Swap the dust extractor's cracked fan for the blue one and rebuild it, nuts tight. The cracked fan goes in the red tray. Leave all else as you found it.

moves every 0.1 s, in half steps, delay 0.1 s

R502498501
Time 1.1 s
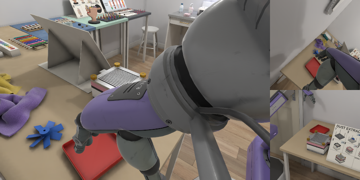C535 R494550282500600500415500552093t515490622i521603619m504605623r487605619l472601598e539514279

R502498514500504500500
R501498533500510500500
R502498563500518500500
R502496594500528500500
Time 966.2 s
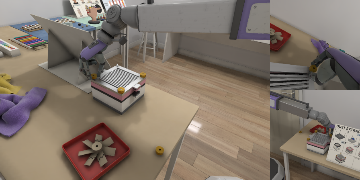C535 R462583392500600500410500457020t515529622i524563623m506564623r491531578l482532570e507529395

R503498501502542499500i499495499r500499496
R502498499502580499500t501512497i499494499m499494498r500499496l502499496
R502498499501600502500t501514496i499493498m499493498r500499496l501499496
R503498501501604502500t502516495i499492498m499492497r500499496l501499496
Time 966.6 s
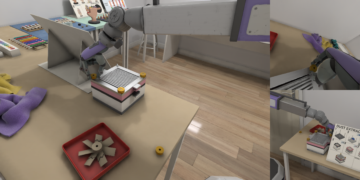C535 R463583393501600499400501504018t514531622i524563623m506564622r491530573l483531564e512529384

R502498499503602501500t503517494i498491498m500491497r500499496l501500496
R502498499503604501500t503519493i498489497m500490496r500499496l501500496
R502496499503604501500r500499496
R500498500502604499500t503518493r500499496l500500497
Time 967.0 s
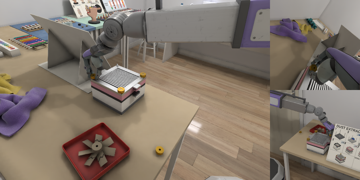C535 R463583392500600499430501571016t514532622i524563623m506564622r492528569l484530559e508529367

R500498500502604499500r500500496
R501496502503604498500
R503496501503604498500
R503496501502604499500t504518493r500500497
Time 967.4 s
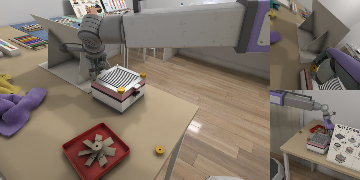C535 R462583392499600499489501599016t514531622i525562623m506563622r492528566l483530557e496529359

R503496501501606497500
R503496501501598497500
R501496502501562497500
R503496501499524498500
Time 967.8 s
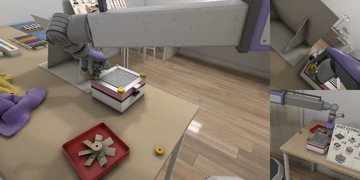C535 R462583392499600501556500583016t515531622i525563623m506563622r492528565l483530557e476529360

R503496501
Rt503515494i497491497m500493497r500501498l501501500
Rt502509497i498494498m500496498
R503494501500496500500t501503499i500498499m500498499r500500499l500500501
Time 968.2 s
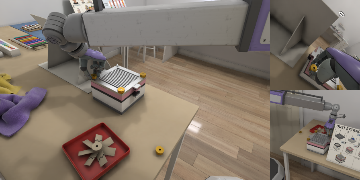C535 R462583392500600500560500580017t515531622i524563623m506563622r492528565l483531556e473529361

R503494501500486500500t500500501i501500500m500500499r500499501l500499501
R503494501500452500500t500499500m500501500
R503494501500420500500i500501500
R503496501500402500500t500500499m500501500
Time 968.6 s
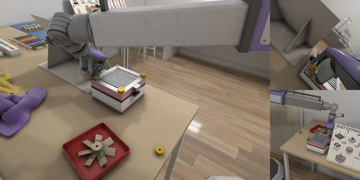C535 R462583393500600500539500592021t516529622i525564623m506565622r492528566l483530557e477529360

R503498501500398500500t499498499i500503500m500503500
R504498500501398502500t499495499i500505500m500505500r500501502l500500502
R504498500499398503500t499496500i499505500r500500503l500501508
R504498500499398503500r499502507
